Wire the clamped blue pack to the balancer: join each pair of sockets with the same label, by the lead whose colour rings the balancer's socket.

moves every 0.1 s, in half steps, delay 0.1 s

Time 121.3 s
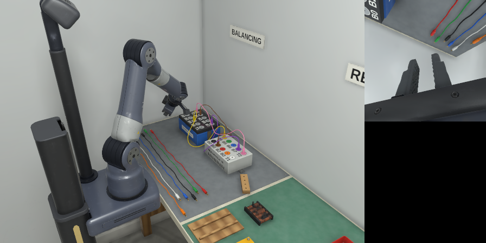C530 R477696616469574559454542422023e464591532

R446540535498524527500
R445544537499524530500
R446548535499524530500
R447550533498524527500
R447556533497524529500
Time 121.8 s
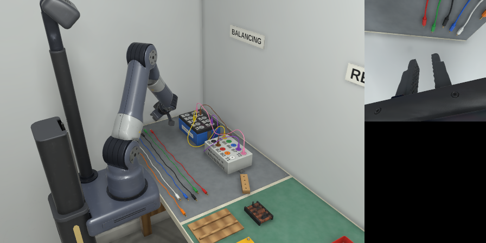C530 R463708626464567565428525435023e464598545

R448560534499524530500
R460562527499522525500
R474558518498518521500
R486548508500514517500
R495542502501512513500
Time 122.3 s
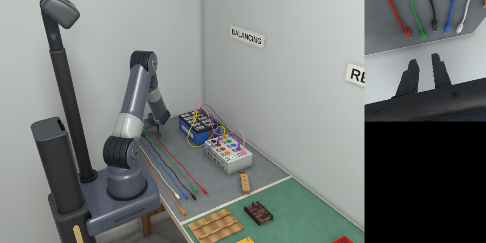C530 R452725634462559571413505450023e463611561

R500528500501508509500
R501512498
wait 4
R501498498
hold
hold
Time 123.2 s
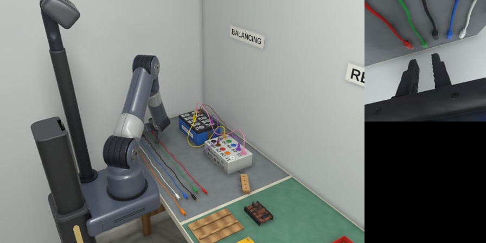C530 R452730634463557573411500454023e464616566

R485512528500500500497
R471526559500500500495
R467532564
R472530551
R483530532
